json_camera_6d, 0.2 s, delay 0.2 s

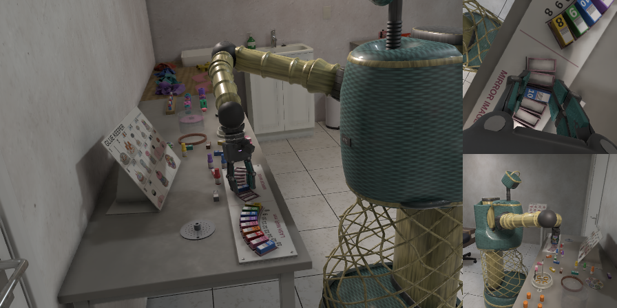R 36 100 1357, 16 97 19, -94 21 -28, 47. Base. Camera 1449, -9 -92 -38
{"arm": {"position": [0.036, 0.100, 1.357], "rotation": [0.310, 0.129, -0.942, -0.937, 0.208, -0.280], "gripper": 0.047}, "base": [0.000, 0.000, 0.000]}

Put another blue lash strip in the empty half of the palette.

{"arm": {"position": [0.036, 0.101, 1.358], "rotation": [0.308, 0.126, -0.943, -0.936, 0.215, -0.277], "gripper": 0.062}, "base": [0.000, 0.000, 0.000]}
